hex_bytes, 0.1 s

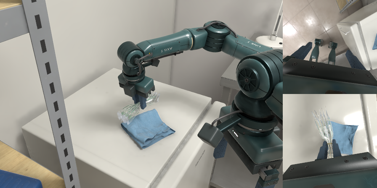R -1 522 742, 14 97 20, 79 1 -61, 16. L 171 382 318, 0 100 0, -25 0 97, 110. Camera 614, 0 54 84, 100 0 0

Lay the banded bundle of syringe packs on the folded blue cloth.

7DC8898067D17F38CDDC2800800800800800800000
